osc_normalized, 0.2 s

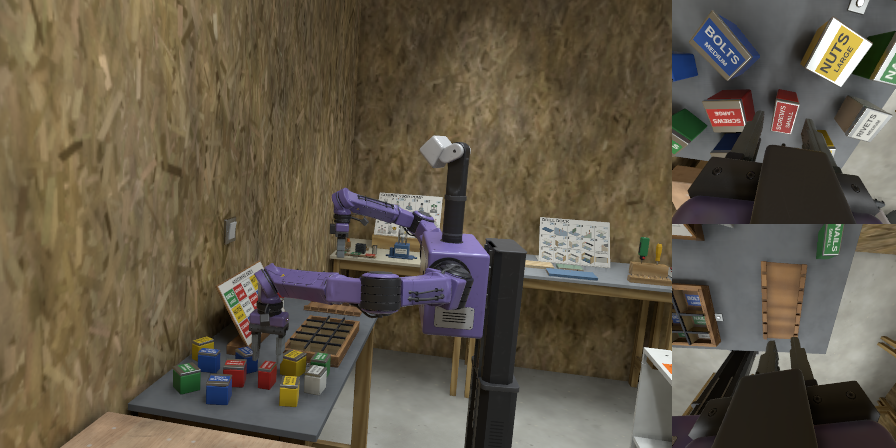R 420 -415 221, 0 0 -100, 12 -99 0, 20. L 541 300 82, 0 0 -100, -99 11 0, 55. Base. Camera 246 1720 682, 9 -98 -16, -99 -10 5

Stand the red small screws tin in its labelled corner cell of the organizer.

[0.000, 0.000, 0.000, 0.000, 0.000, 0.000, 0.57, 0.000, -0.004, -0.092, 0.000, 0.001, -0.014, -0.17, 0.000, 0.000, 0.000]
